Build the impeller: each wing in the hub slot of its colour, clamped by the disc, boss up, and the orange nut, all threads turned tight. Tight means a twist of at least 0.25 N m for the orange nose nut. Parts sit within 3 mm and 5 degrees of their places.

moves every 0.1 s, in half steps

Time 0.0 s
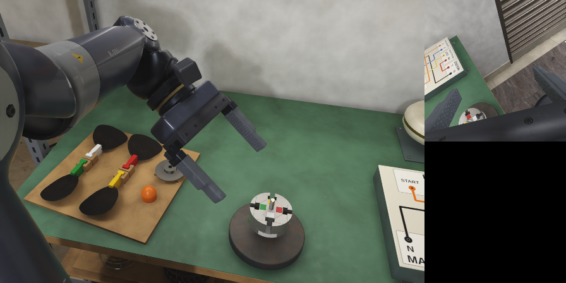C541 R513591339568559457445502416110e460528287

R501500498
B505500500
B519500500
B534500500
R506502507 B544500500
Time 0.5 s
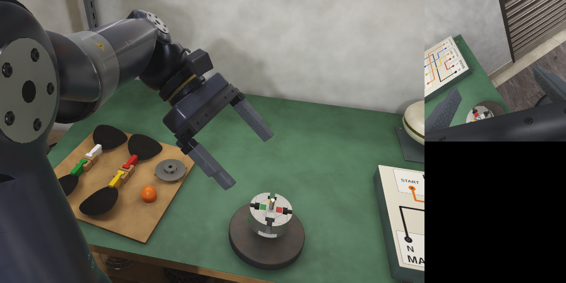C541 R517591345568559457445502416110e464528293

B543500500
B533500500
B516500500
hold
hold
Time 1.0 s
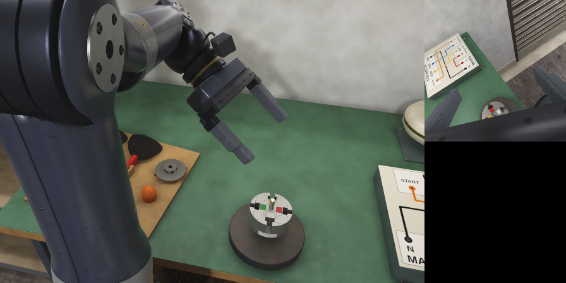C541 R524591357568559456445502416110e471528305

hold
hold
hold
hold
R494506504500496500470
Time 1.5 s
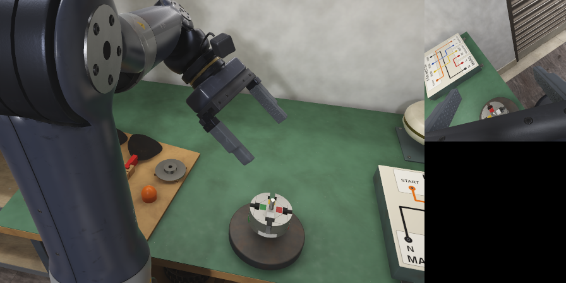C541 R524591357568559457446502416109e471528305

R485512509501488503500
R468524518503478503500
R453534527502468505500
R435546537501458507500
R425554545503452508500
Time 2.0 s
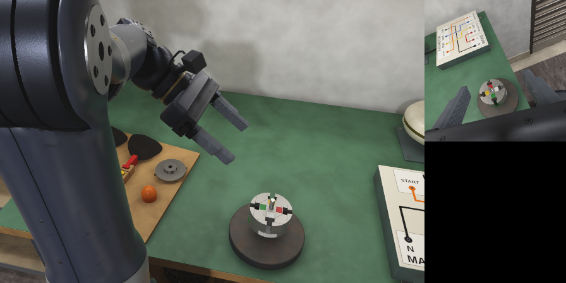C541 R511600365575562478471501404080e470528302

R416558550502448510500
R414560551500446511500
R412562551500444511500
R411562552500444511500
R409560552498444510500
